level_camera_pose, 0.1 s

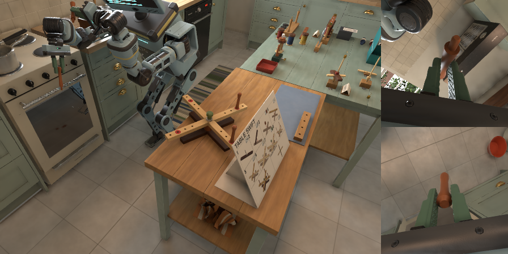R -627 636 1104, 0 91 -41, -62 -32 -71, 20. L -476 358 1115, -90 -5 43, -16 -88 -44, 13. Base. Camera 1661, 2 67 75, 100 -3 0
R343659526500591459438468429020 L381590529410495543484412456013 B500500500

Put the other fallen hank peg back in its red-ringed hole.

R343659526500591459438468429019 L381590529410495544483412455010 B509497542
